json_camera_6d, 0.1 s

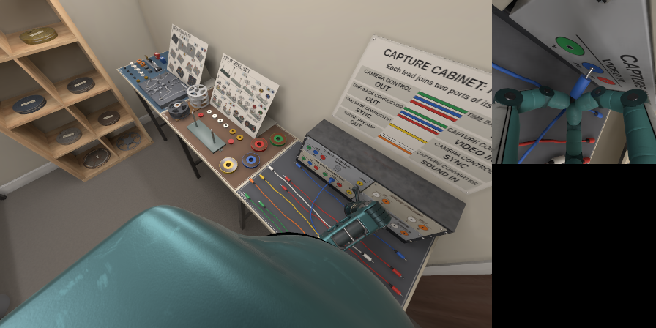R 496 231 707, 69 43 58, 54 22 -81, 2, tips 0 -14 136, 9 5 135, -3 1 137. Base. Camera 1614, 0 -55 -84
{"arm": {"position": [0.496, 0.231, 0.707], "rotation": [0.476, -0.876, 0.076, 0.540, 0.223, -0.812], "gripper": 0.002, "thumb": [0.000, -0.014, 0.136], "index": [0.009, 0.005, 0.135], "middle": [-0.003, 0.001, 0.137]}, "base": [0.000, 0.000, 0.000]}

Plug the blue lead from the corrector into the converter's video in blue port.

{"arm": {"position": [0.495, 0.225, 0.705], "rotation": [0.455, -0.889, 0.058, 0.541, 0.224, -0.811], "gripper": 0.000, "thumb": [0.000, -0.009, 0.133], "index": [0.004, 0.002, 0.132], "middle": [0.004, -0.003, 0.131]}, "base": [0.000, 0.000, 0.000]}
